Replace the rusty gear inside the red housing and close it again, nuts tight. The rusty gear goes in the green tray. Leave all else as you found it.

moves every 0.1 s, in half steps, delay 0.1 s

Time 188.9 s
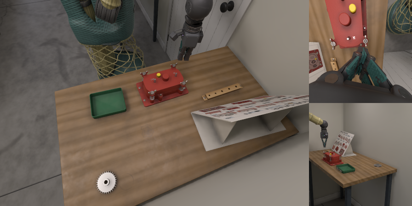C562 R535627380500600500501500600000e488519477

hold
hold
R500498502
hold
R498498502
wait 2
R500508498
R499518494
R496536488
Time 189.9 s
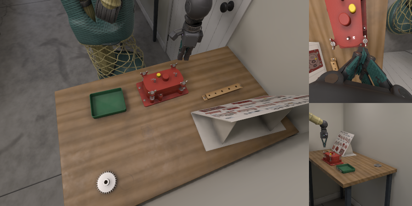C562 R535627380500600500501500600000e488519477

R496550484
R496552486
R499542496e516510488
R505522520
R512504541
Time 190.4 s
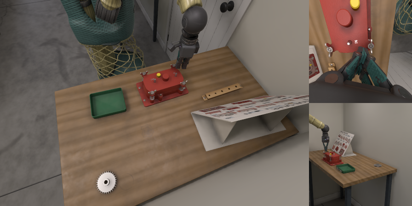C562 R534639377500600501500499600000e491522471

R503498550
R485498551
R459496538500500500500e475486536
R436496521e467482523
R426498504e462482505
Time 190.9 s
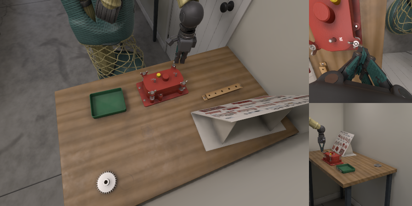C562 R530639388500600500500500600000e486519481

R428498488e464484491
R450500473e481492476
R474500459e497498464
R497502452e511506460
R513500450e519510461
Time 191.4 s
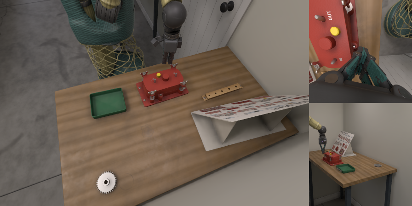C562 R517639384501600500500500600000e481516477

R540500464e530516472
R564498483e538518485
R576500498e540520499
R572500510e536518509
R548500530e521510523
